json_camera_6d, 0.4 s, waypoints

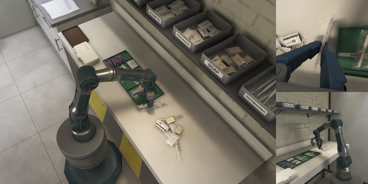R 79 87 1606, 5 73 68, -22 -66 72, 3. Base. Camera 1422, 0 -58 -81
{"arm": {"position": [0.079, 0.087, 1.606], "rotation": [-0.974, 0.189, -0.126, -0.221, -0.658, 0.720], "gripper": 0.003}, "base": [0.000, 0.000, 0.000]}

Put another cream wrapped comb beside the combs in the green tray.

{"arm": {"position": [0.067, 0.016, 1.674], "rotation": [-0.849, 0.434, -0.301, -0.497, -0.464, 0.733], "gripper": 0.000}, "base": [0.000, 0.001, 0.000]}
